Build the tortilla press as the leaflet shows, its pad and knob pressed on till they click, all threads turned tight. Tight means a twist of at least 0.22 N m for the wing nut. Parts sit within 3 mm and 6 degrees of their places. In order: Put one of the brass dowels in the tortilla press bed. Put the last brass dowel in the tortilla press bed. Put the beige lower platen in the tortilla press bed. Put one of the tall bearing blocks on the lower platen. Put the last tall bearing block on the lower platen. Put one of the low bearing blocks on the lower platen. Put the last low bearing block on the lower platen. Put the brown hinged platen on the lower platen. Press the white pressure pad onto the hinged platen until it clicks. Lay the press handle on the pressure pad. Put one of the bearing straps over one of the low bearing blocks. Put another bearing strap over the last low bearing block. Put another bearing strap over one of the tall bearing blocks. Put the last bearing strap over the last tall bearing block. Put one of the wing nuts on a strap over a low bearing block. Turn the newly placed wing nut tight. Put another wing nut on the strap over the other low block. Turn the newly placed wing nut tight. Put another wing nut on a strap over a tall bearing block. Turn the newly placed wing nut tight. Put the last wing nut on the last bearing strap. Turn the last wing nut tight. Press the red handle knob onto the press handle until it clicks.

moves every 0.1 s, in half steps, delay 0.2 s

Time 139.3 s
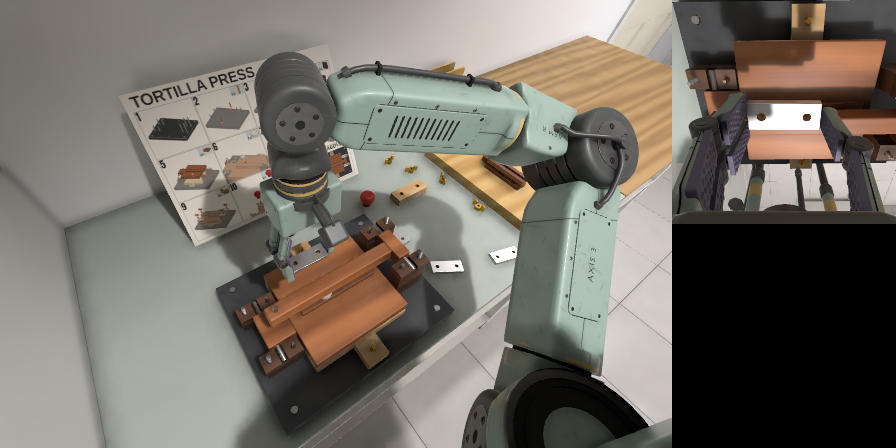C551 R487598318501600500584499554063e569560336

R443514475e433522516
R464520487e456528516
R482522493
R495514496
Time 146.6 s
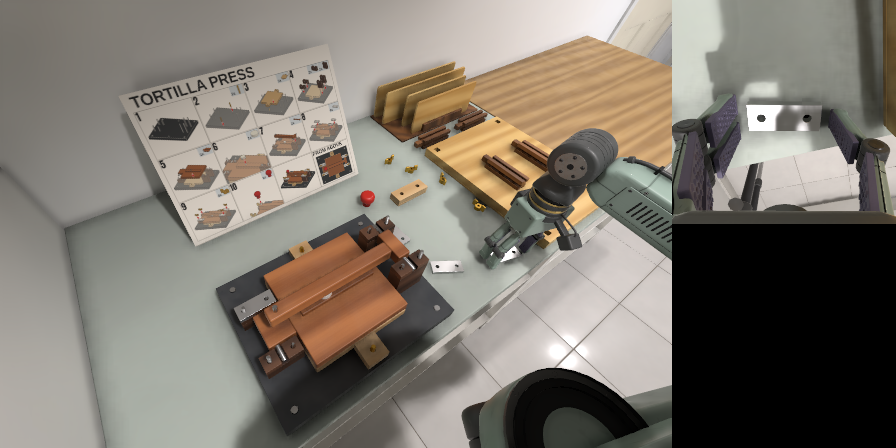C551 R594632347500600500595500531079e643585272

R500500500500500500460
R500500500500500500460
R500500500500500500490
R500500500500500500490
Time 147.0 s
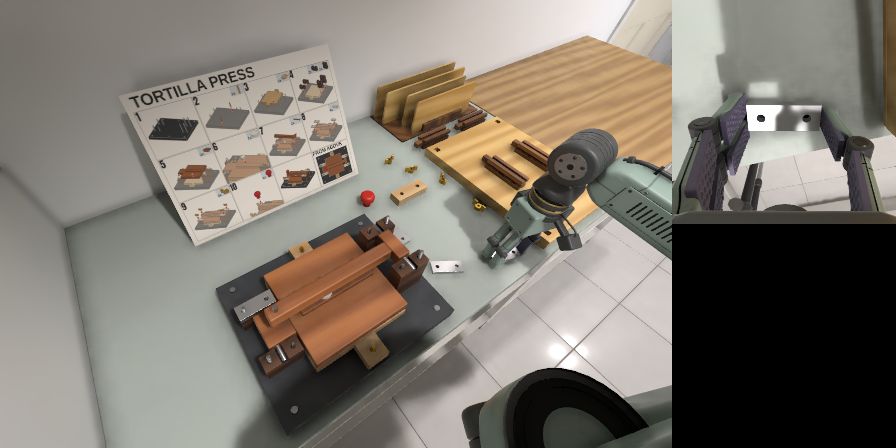C551 R594632347500600500595500531063e643585272

R500500500500500500490
hold
hold
hold
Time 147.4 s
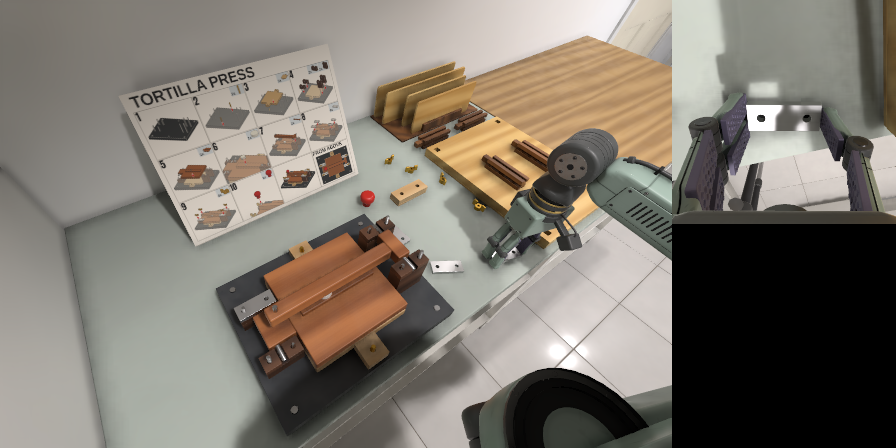C551 R594632347500600500595500531063e643585272

hold
R500484500
R499462502e493474502
R495438503500498500500
R488420506
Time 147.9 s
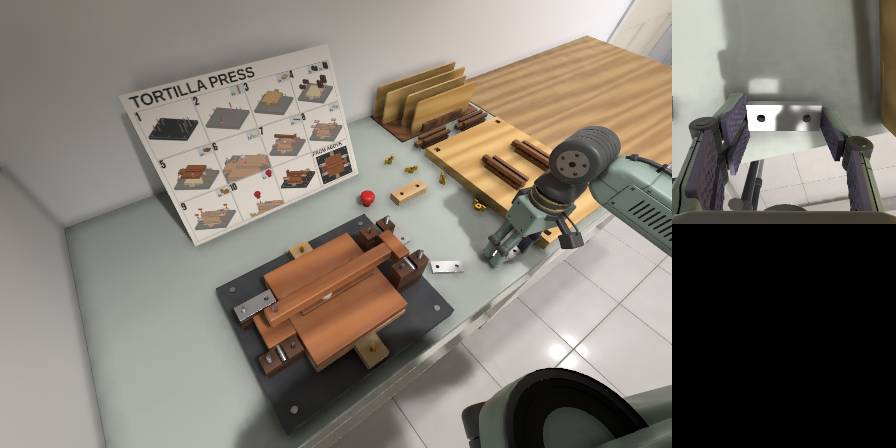C551 R594628347500600500595500531063e642582272

R475402506500496500500e481450523
R460396501498494499500e474436526
R439406492498494499500e472440529
R421430483500496500500e472456534
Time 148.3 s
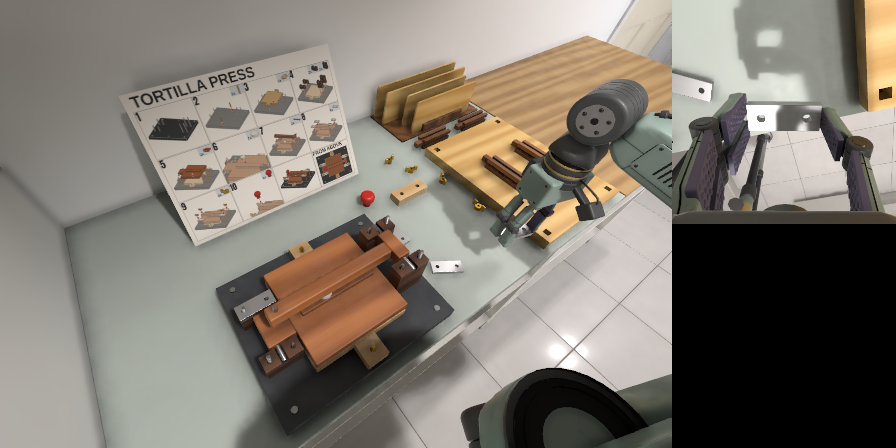C551 R588607347500600500594500534063e638571276

R402460475500494500500e478476544
R391488469499492502500e479492555
R390502465499494502500e477500564
R388502461499494502500e470494566
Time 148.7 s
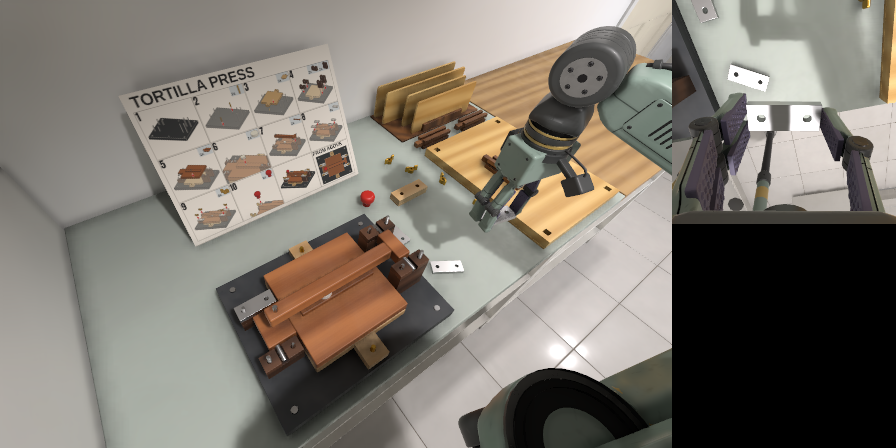C551 R568597342501600500592499538063e632565286

R389502457499492502500e461484564
R387502452499492502500
R391502448499492502500e449484569
R397500446500492503500e445496574
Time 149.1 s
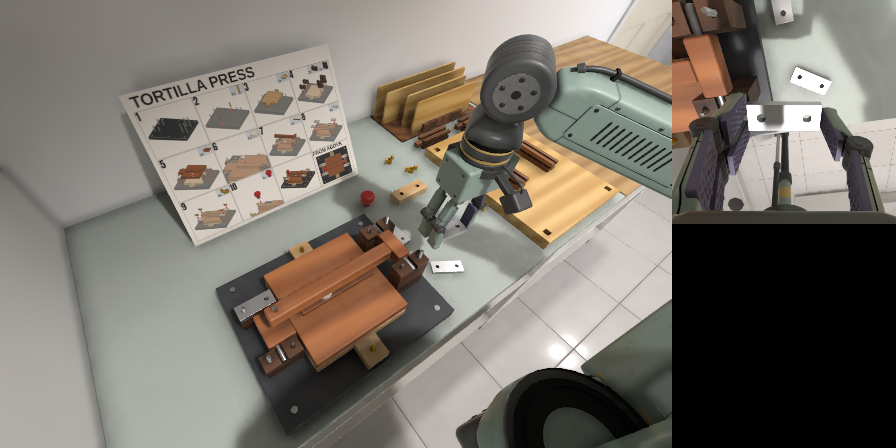C551 R541598331501600500590499544063e624560299

R397502440500492503500e433500583
R399500437499494502500e421498583
R400500433499494502500e407500584
R403502432499492502500e398504579
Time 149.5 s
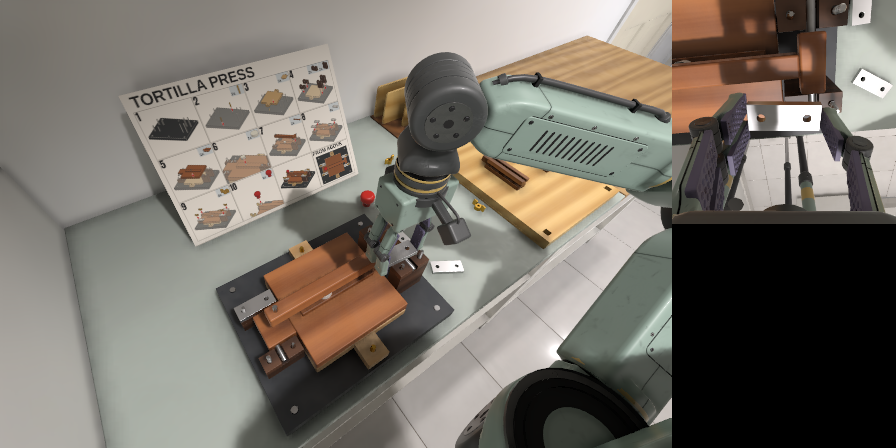C551 R522598320501600500588499548063e609559316

R403502429499492502500e382506577
R403500429499494502500e372508569
R411500436499496502500e374510555
R417504441499496502500e383506537
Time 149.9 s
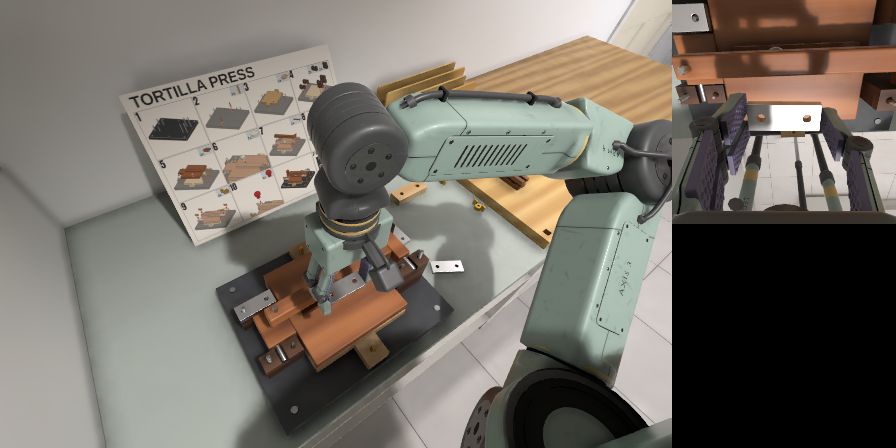C551 R501597304501600500585499552063e584559332

R430510454e404504520
R445516463499498502500e418516519
R466520478e448522517
R483522489
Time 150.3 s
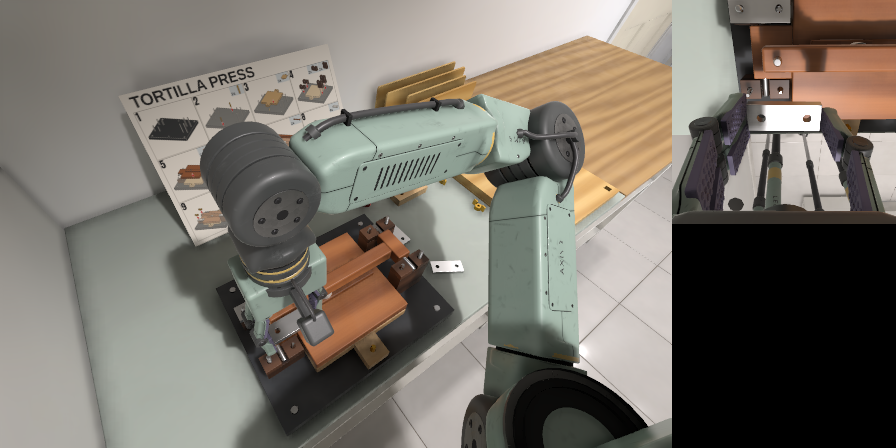C551 R486599293501600500584500554063e561561338

R494514495
R498504499
hold
hold
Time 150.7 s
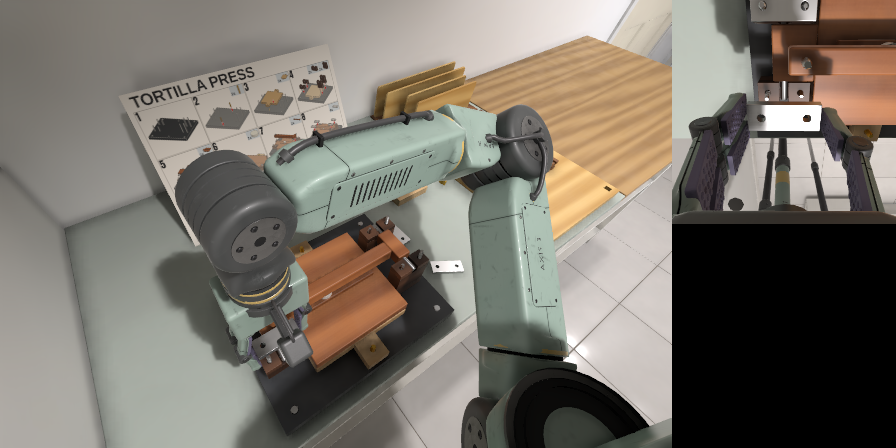C551 R483602292500600499584500554063e558563339

R500510500500498500500
R500522500
R500530500
R500530500
R500526500
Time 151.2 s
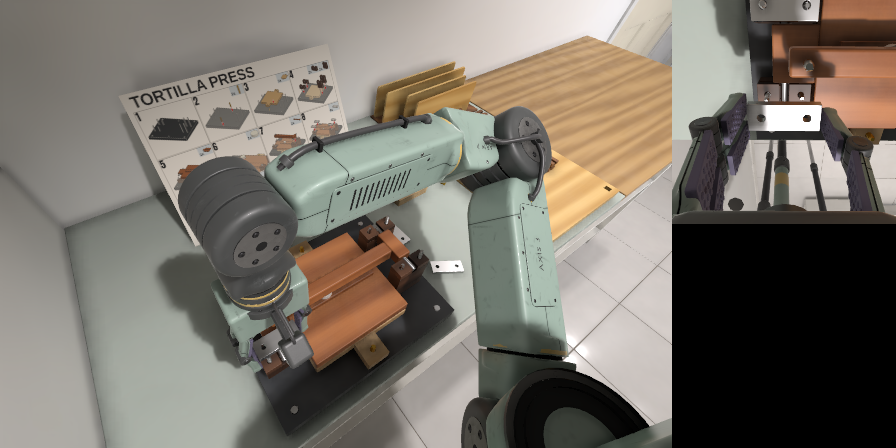C551 R483606292500600499583500555063e558564340

R500520500
R500514500
R500508500
R500506500
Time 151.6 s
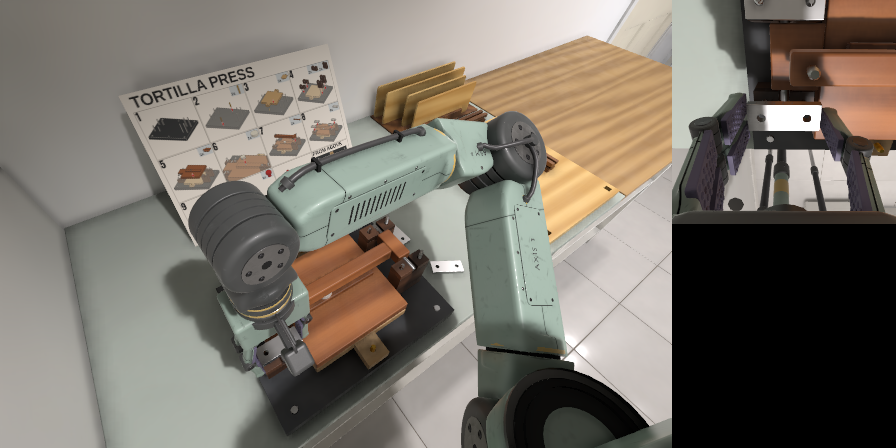C551 R483611292500600499583500555063e558566341

R500506500
R500508500
R500508500
hold
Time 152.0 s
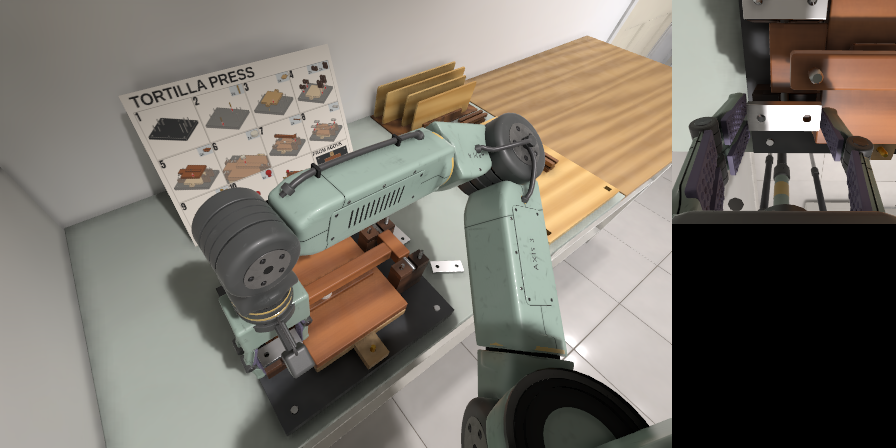C551 R483612292500600499583500555063e558567341

hold
hold
R500510500
R500518500
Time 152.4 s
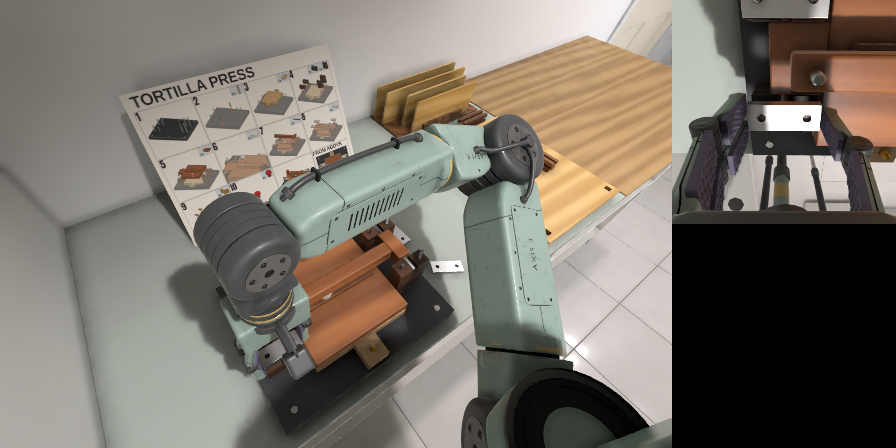C551 R483613292500600499583500555063e558567341

R500516500
R500510500500500500513
hold
hold
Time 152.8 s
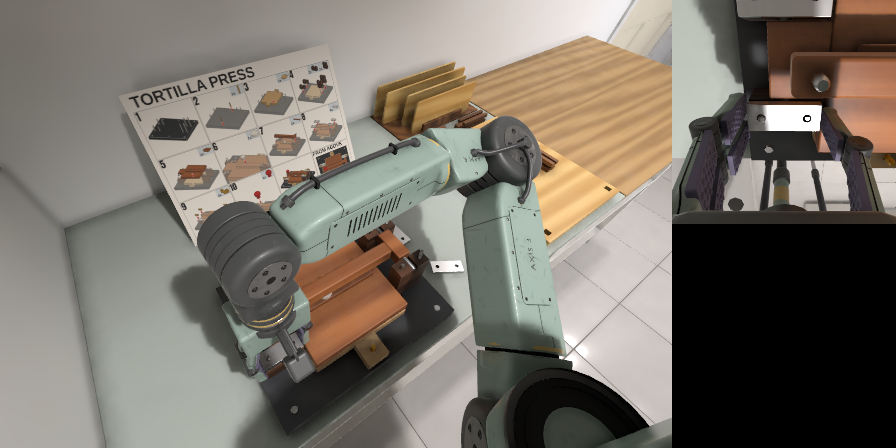C551 R484616292500600499583500555065e558569342

R500500500
hold
hold
R500482500500498500500
R502462504500496500500
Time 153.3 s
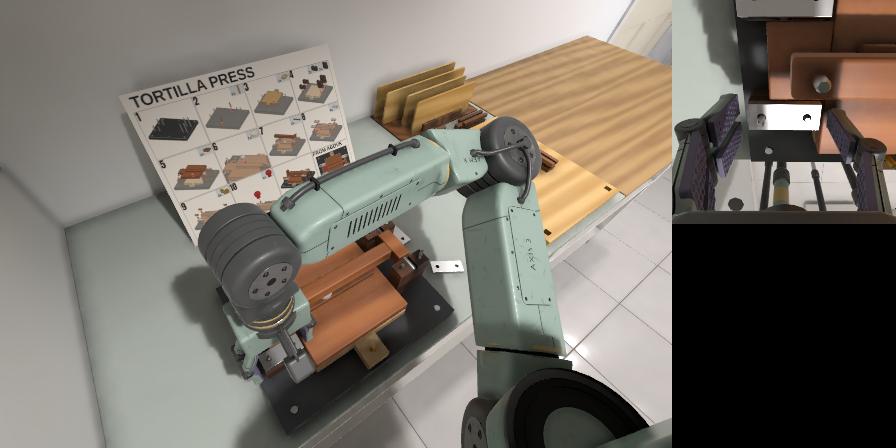C551 R484617292500600499583500555076e558569342

R513442516500486500500
R526432531500476500500
R544444556500466500500e550518502
R561466577500458500503e586514492
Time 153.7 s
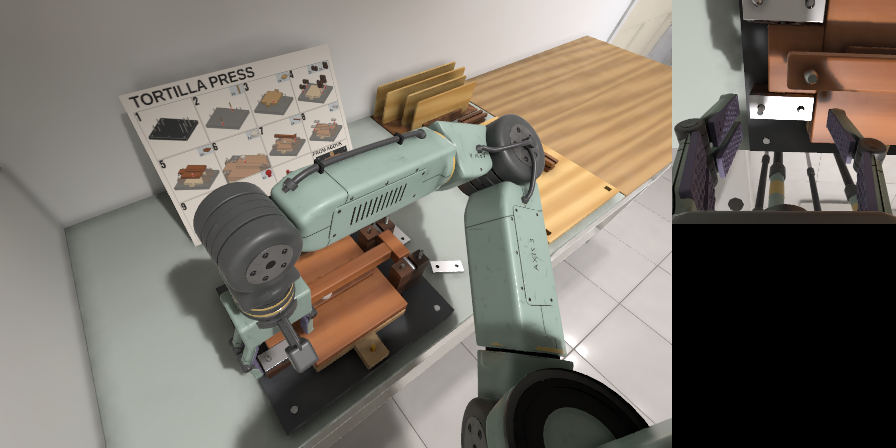C551 R486605295500600499577501563076e561568341

R572484589501452498500e608506481
R575494591501446498500e611502471
R574500590501442498500e609496460
R575502591501440498500e602494453
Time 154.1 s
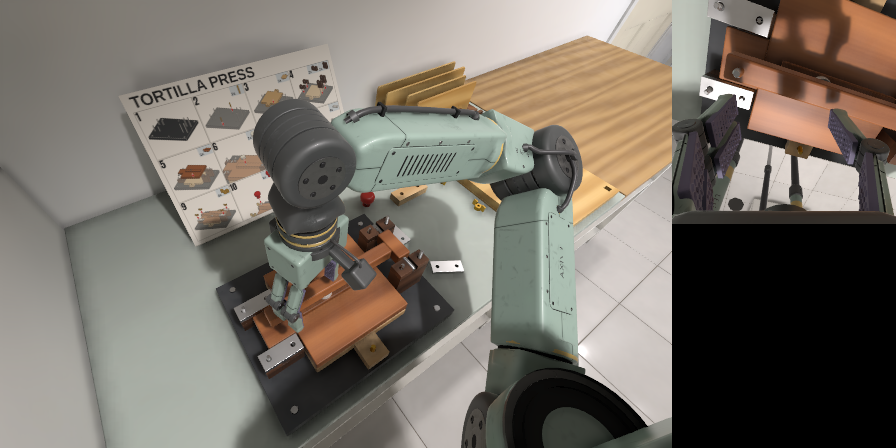C551 R499600311500600499555501584079e582571338

R576502594501438498500e589496453
R576500594502438501500e577496452
R574502593503440500500e565496455
R574502590503440500500e550496461
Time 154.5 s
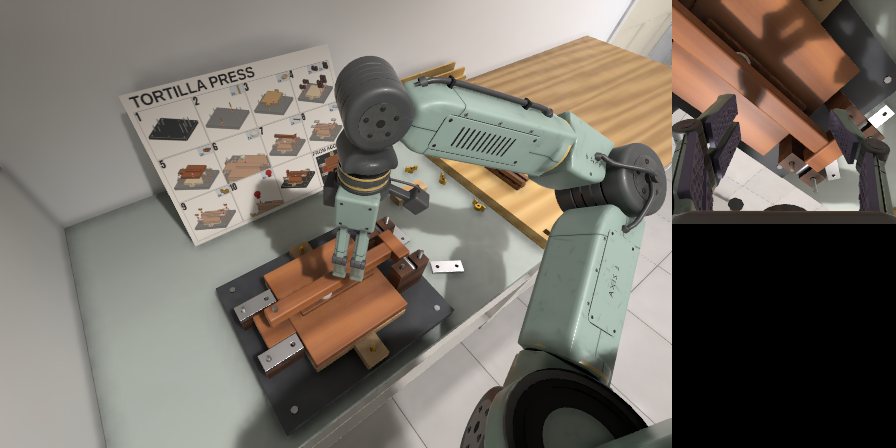C551 R515600331500600499512501599079e602570328

R571512588501444498500e541504469
R567526585501448498500e535506472
R551552567501454498500e531522484
R535574546503462500500e525516484
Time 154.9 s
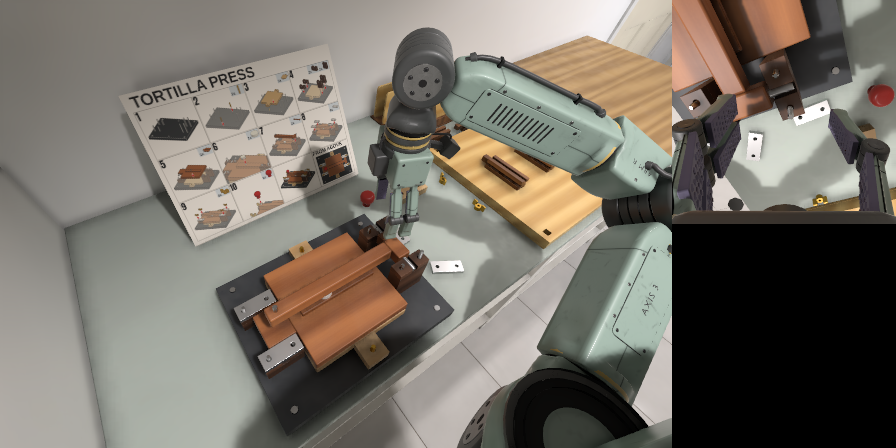C551 R531602351500600499469501595079e612571321

R520580526503470500500e522520489
R511566512503478500500e515528497
R503548505500486500500e507526503
R500536503500492500500
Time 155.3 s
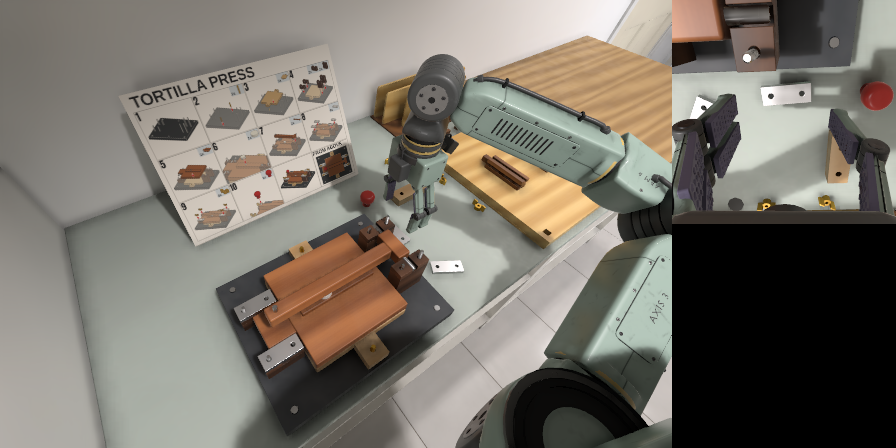C551 R538617359500600500445500584079e616577319

R500518500
R500506500
hold
hold
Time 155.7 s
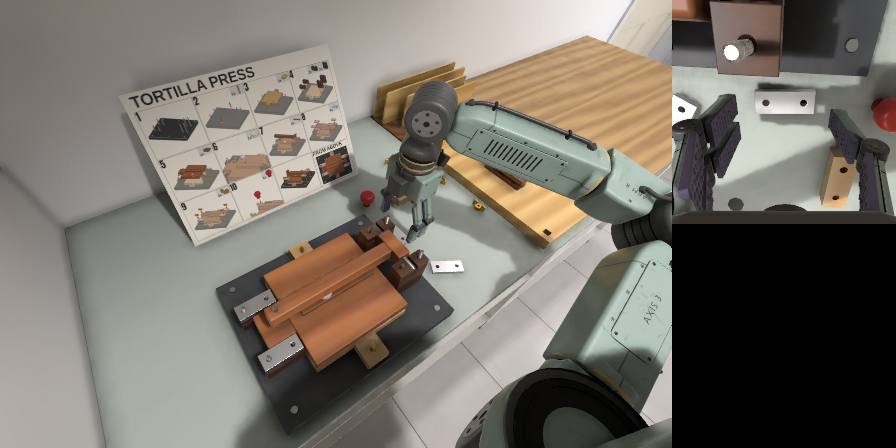C551 R538623360500600500441500581079e617579320

R500512500
R499524502500498500500
R499532502
R498532499
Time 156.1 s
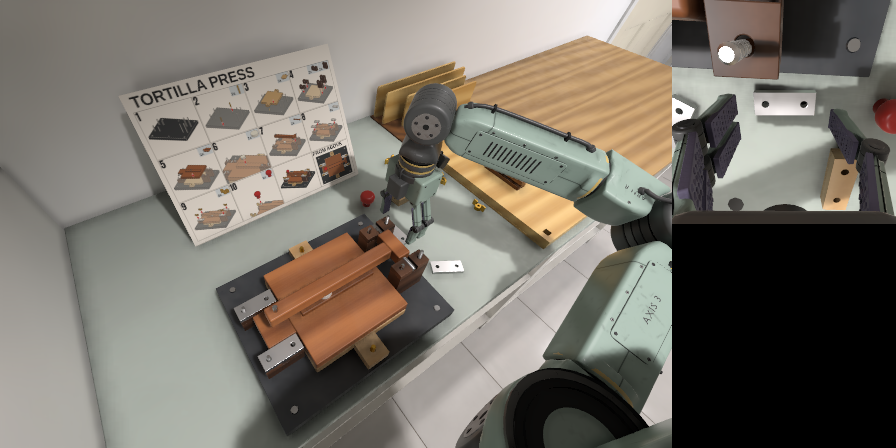C551 R538625360500600500441500580079e617581320

R500526500
R500518500
hold
hold
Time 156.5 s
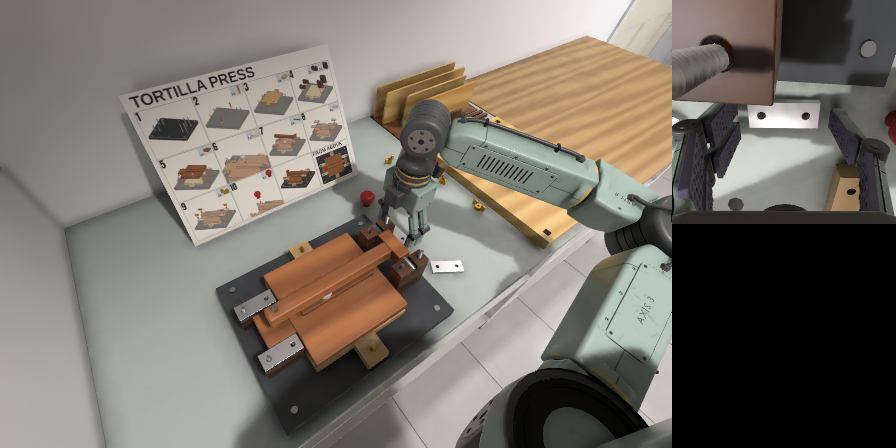C551 R538631360500600500440500580079e618584321

hold
R500500500500500500460
R500500500500500500460
R500500500500500500460
R500500500500500500460
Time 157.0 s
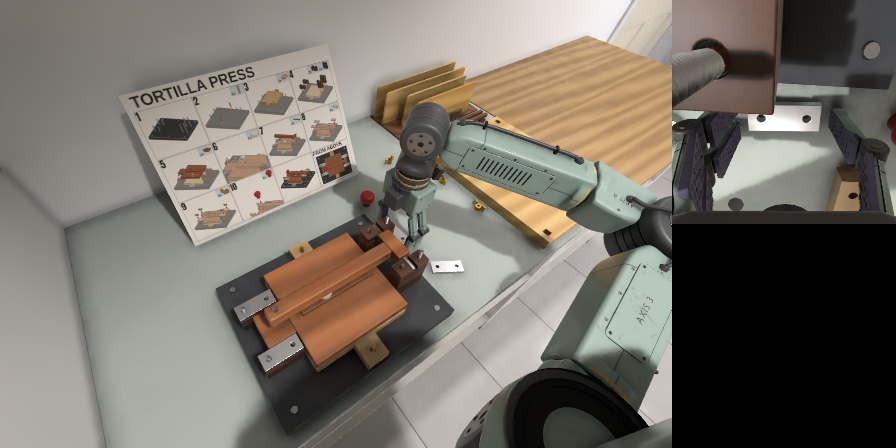C551 R538631360500600500440500580075e618584321

R500500500500500500460
R500500500500500500490
R500500500500500500490
R500500500500500500490
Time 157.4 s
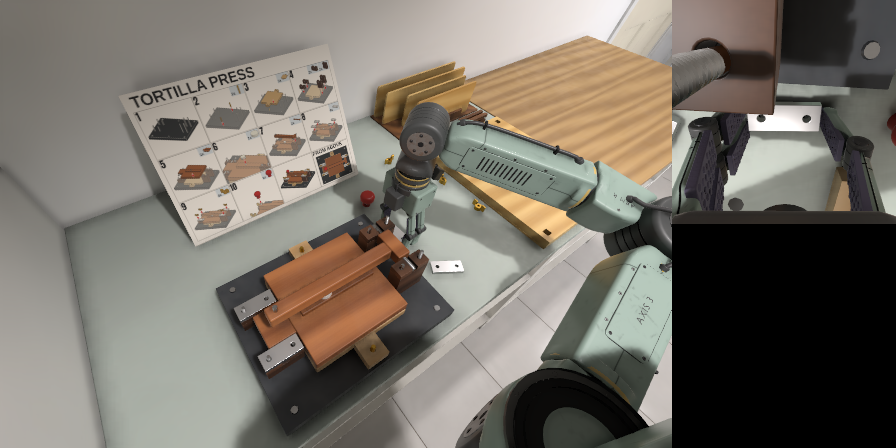C551 R538631360500600500440500580063e618584321

hold
hold
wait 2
R500486500e497484497
R500468500500494500500
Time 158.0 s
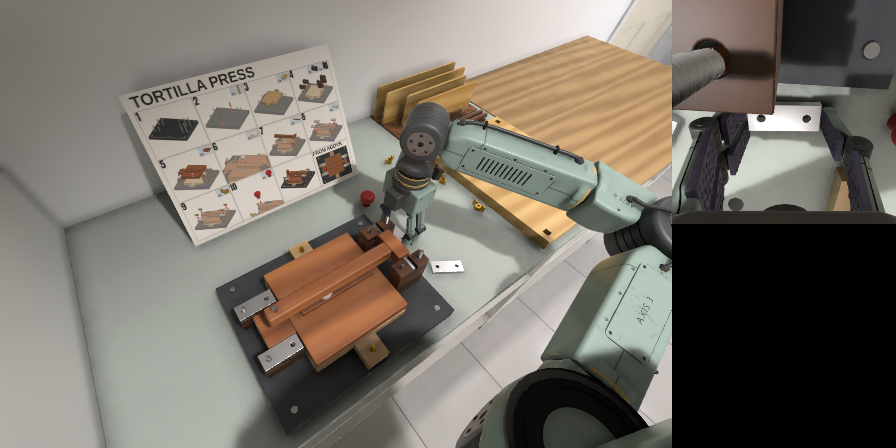C551 R538631360500600500440500580063e618584321

R500444500500478500500
R498428499500458500500e489472501
R494416495500440500500e485446493
R492412491500428500500e481452498
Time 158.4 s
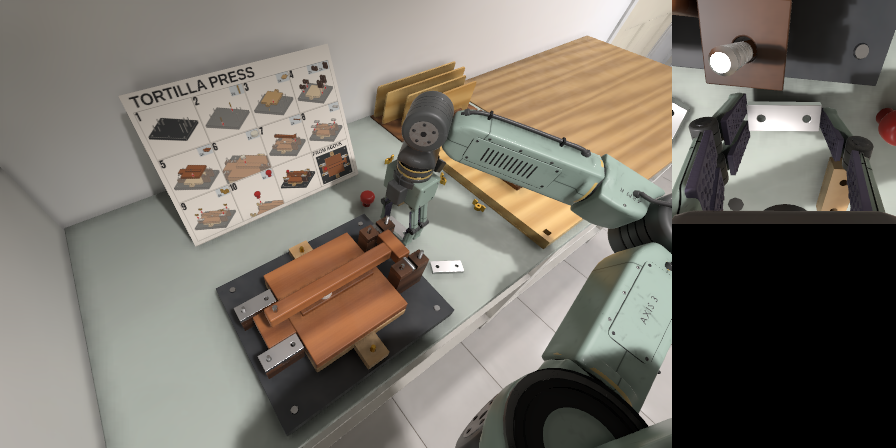C551 R538623360500600500431500573063e616579320

R489416488500422500500e480478509
R487422487500420500500e478470505
R481426482500420500500e477458500
R476426476500420500500e472470509
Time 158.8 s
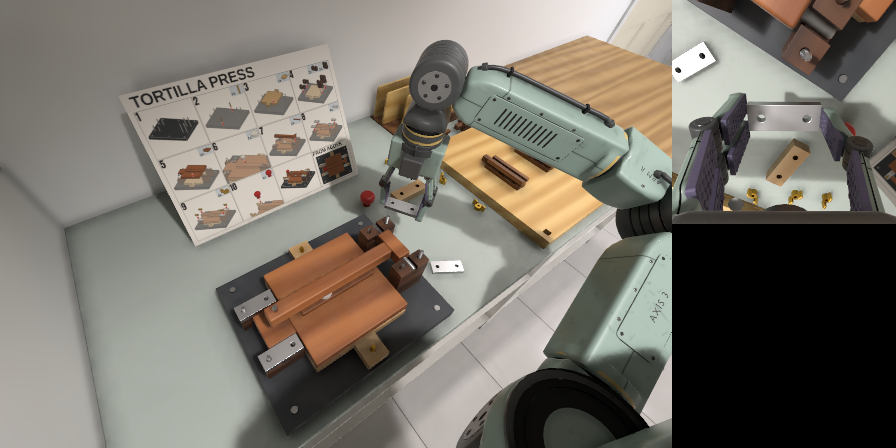C551 R536604358500600500404500527063e612571320

R468438466500426500500e468488521
R460452460500432500500e467480515
R460480457500444500500e478474502
R465506461500460500500e485488503
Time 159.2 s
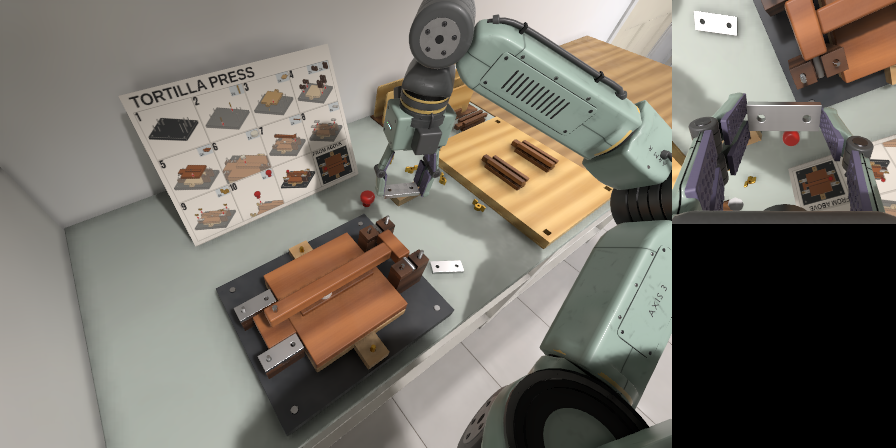C551 R529588351500600500407500464063e606565323

R478520477500476500500e494506508
R491522492499488502500e499512507
R497514497
hold
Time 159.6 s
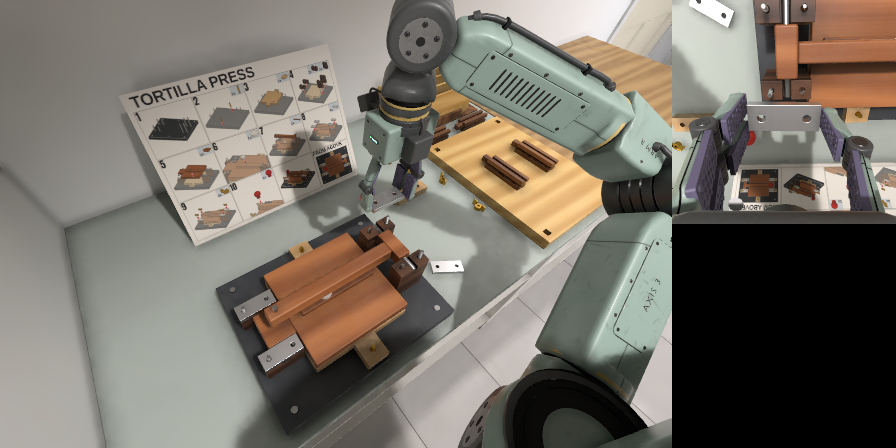C551 R523591345500600501416500445063e604565324

hold
hold
R502512501
R503522500
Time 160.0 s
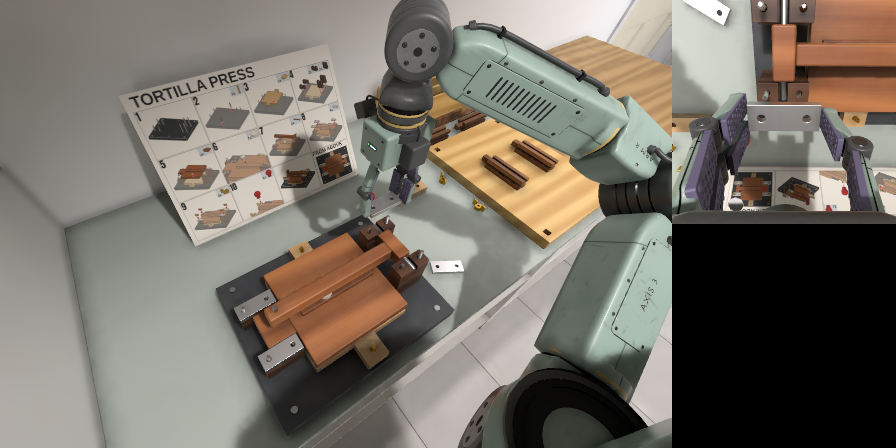C551 R523592345499600500417500445063e604565324

R503530500
R502530501
R500528500
R500522500e503504500
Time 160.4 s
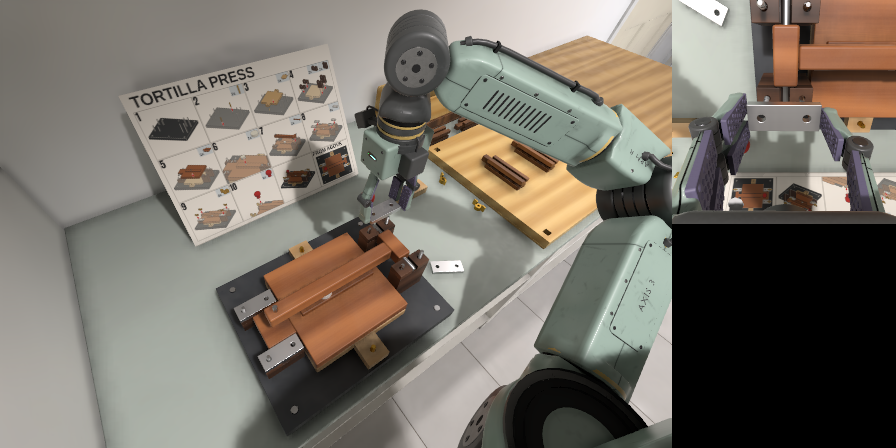C551 R524598345500600500417500445063e606569325

R500514500
R500506500
R500506500
R500506500
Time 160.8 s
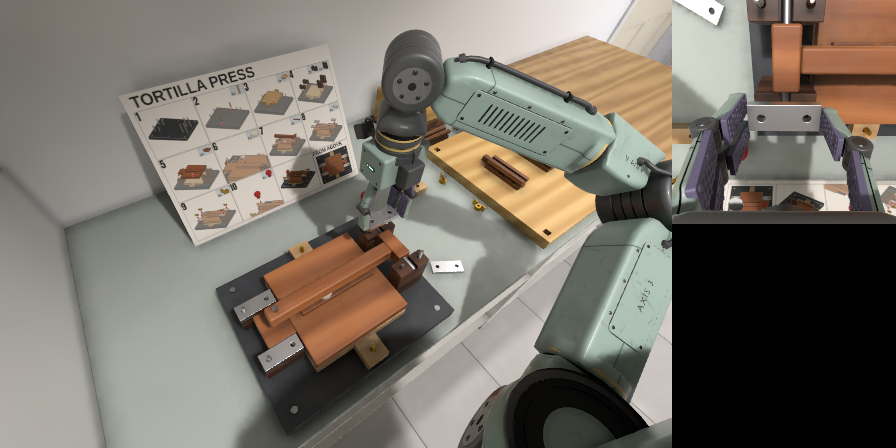C551 R524601345500600500417500445063e607570324

R500508500
R500508500
hold
R500502500
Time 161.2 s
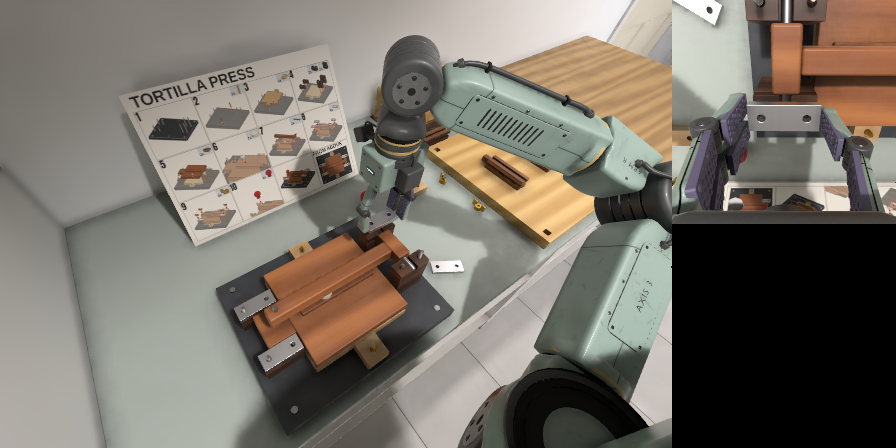C551 R524603345499600500417500445063e607571325

hold
hold
R500508500
R500518500
R500518500
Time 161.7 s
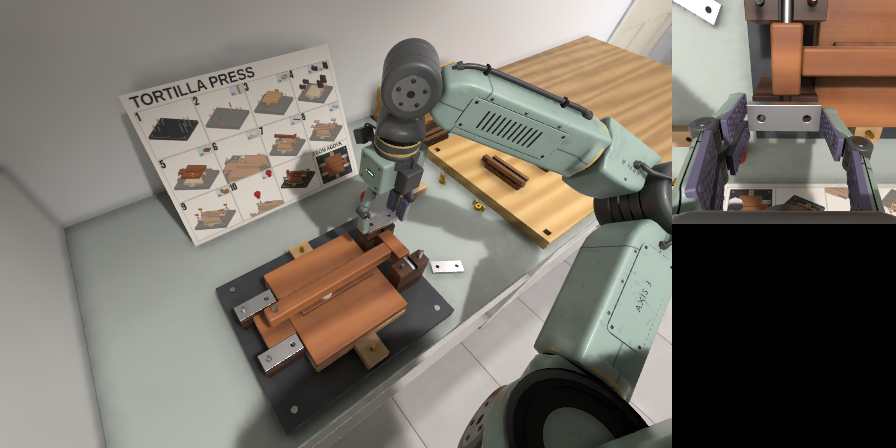C551 R524604345499600500417500445063e607571325

R500510500
R500504500
R500502500500498500513
hold
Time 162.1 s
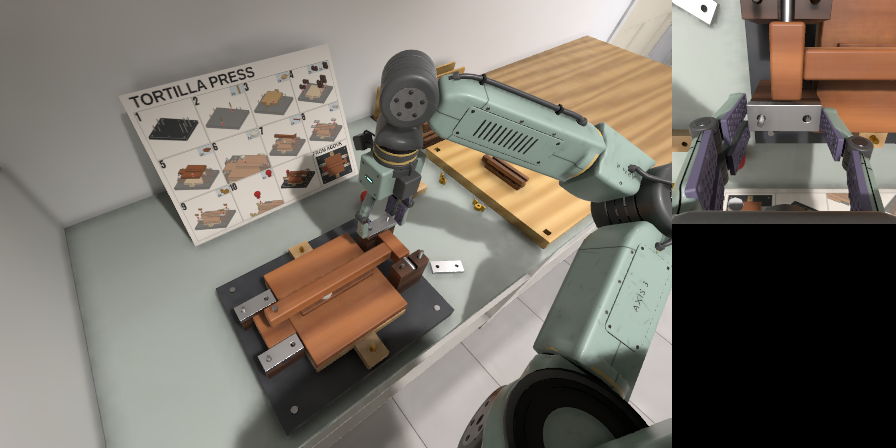C551 R524606345500600500417500445063e608573325

hold
hold
hold
hold
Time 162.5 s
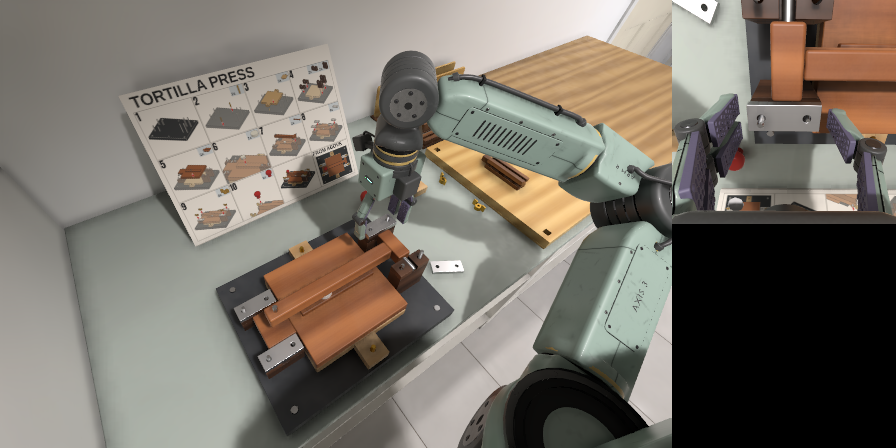C551 R524606345500600500417500444076e608573325

R503484500500502500500e499486494
R511470499500504500500e503480487
R539468493500510500500e521486474
R570478490498518499503e550496453
R595488484500526500500e569480417
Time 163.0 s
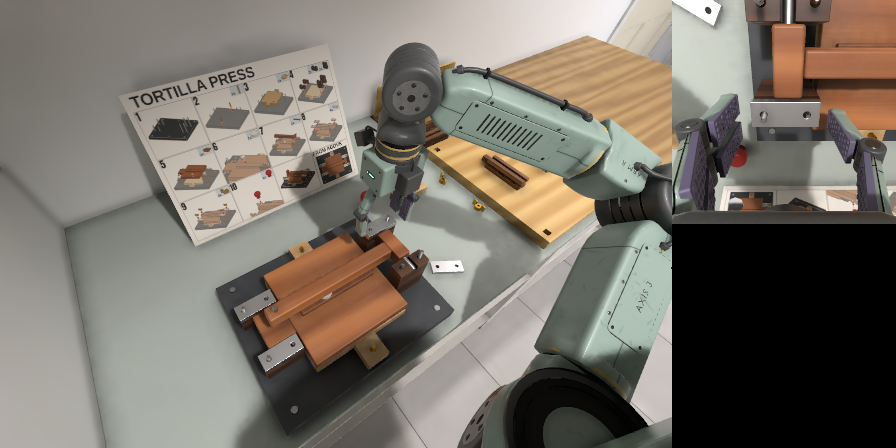C551 R525602345500600500416500446076e610570322

R605498482500532500500e576486402
R602516482498536499500e569508412
R595536484498536499500e563530422
R570558490500532497500e549530436
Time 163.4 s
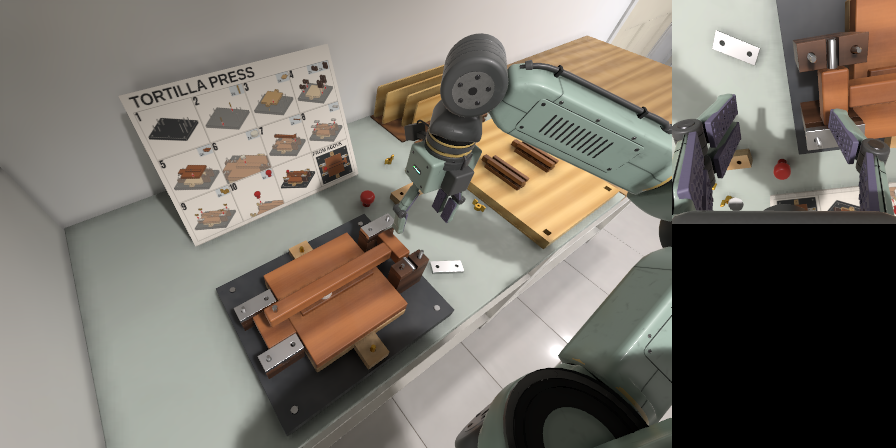C551 R546601341500600500406500465079e626570303

R548572492500528497500e533504437
R524570496500522500500e519496454
R514562498500516500500e513506474
R506544499500508500500
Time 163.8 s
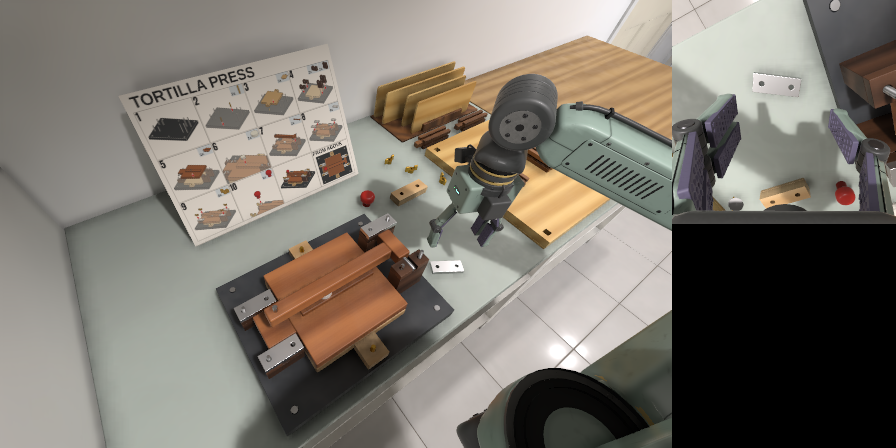C551 R560614339500600500401500488079e634573290

R501530498500506500500
R500514500
R500504500
hold
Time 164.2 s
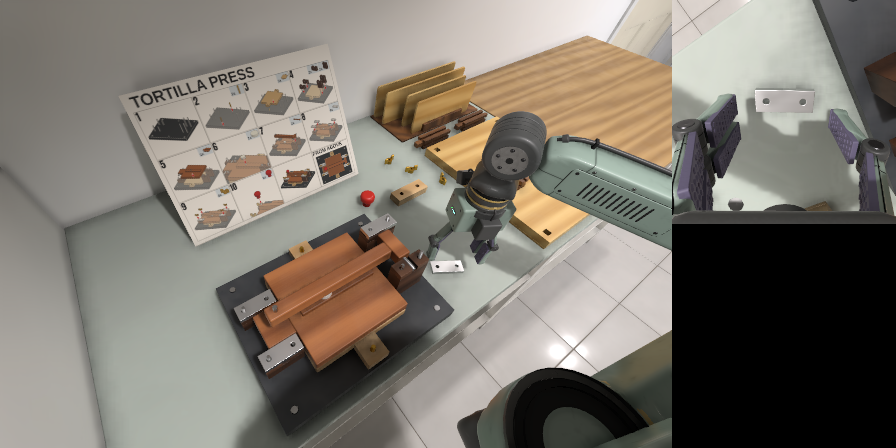C551 R561623339500600500400500495079e635575289

hold
R500512500
R500524500
R499532502e502508501
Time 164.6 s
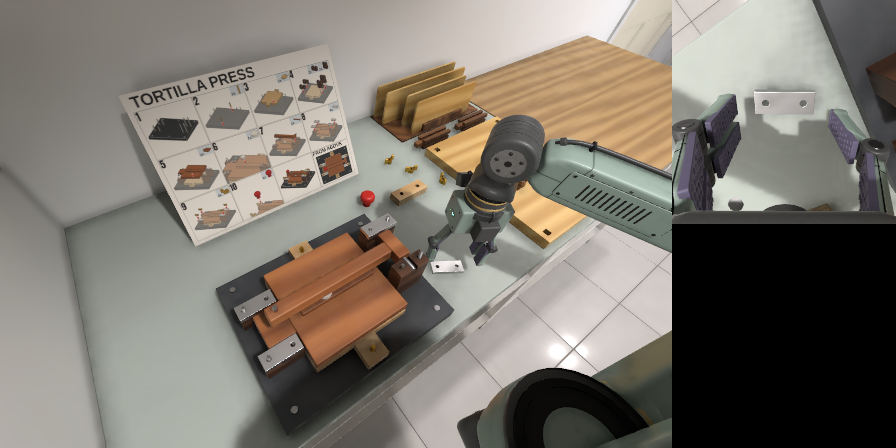C551 R561624339500600500400500495079e636576290

R497534500
R500526500
R500518500
hold
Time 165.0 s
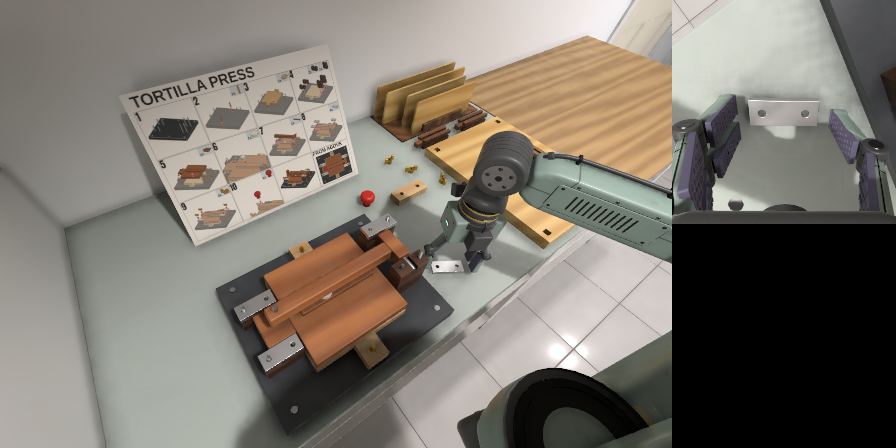C551 R561630339500600500400500495079e636578290

R500502500
hold
R500500500500500500460
R500500500500500500460
R500500500500500500460
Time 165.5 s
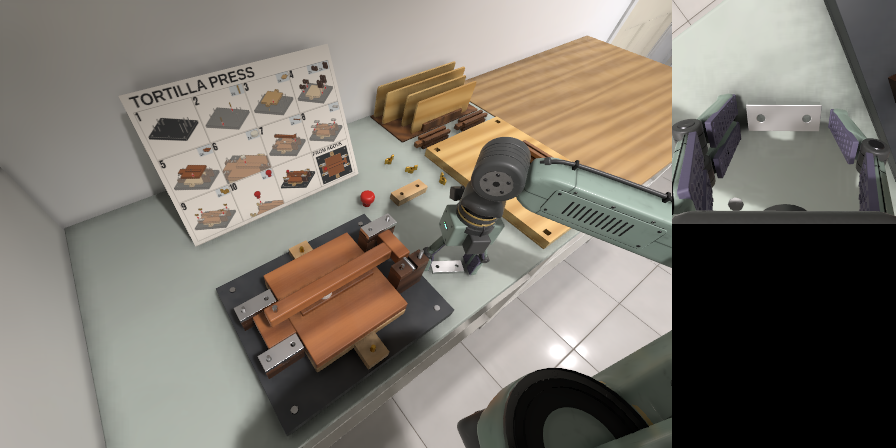C551 R561632339500600500400500495079e636579290

R500500500500500500460
R500500500500500500460
R500500500500500500490
R500500500500500500490
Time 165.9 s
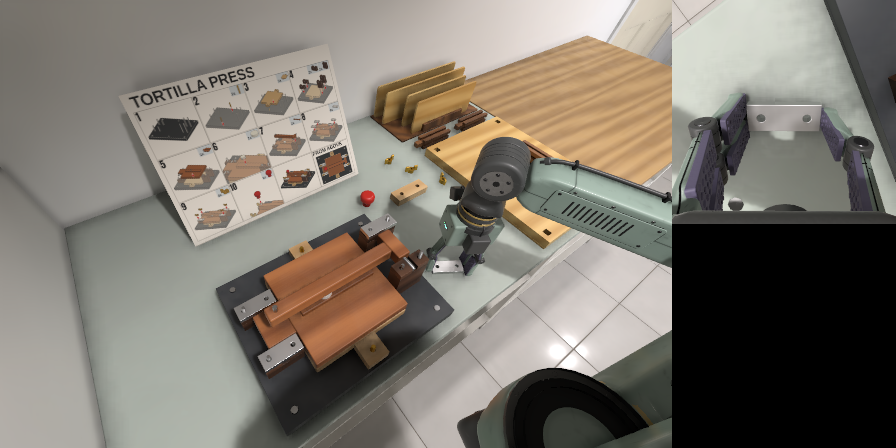C551 R561632339500600500400500495064e636579290

R500500500500500500490
hold
hold
hold
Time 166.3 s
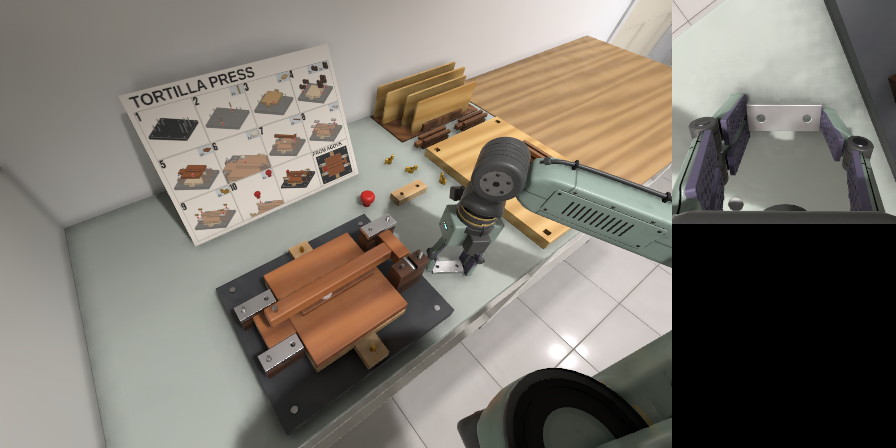C551 R561632339500600500400500495063e636579290

hold
R500482500
R500462500500498500500
R497436497500490500500e490472500
R493416497500482500500e486466504
R485396493500474500500e480460512
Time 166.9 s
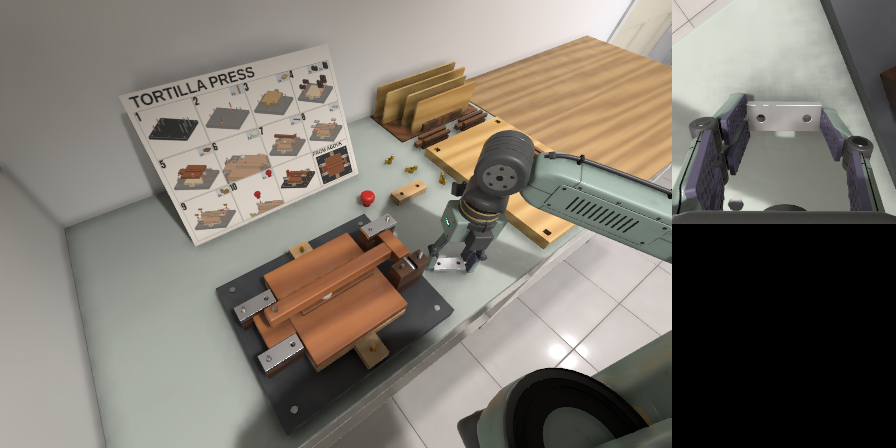C551 R561626339500600500400500493063e636576290

R476390488498468499500e475458521
R463390483498464499500e466454529
R450398475498462499500e461454535
R435420469499466502500e457456537
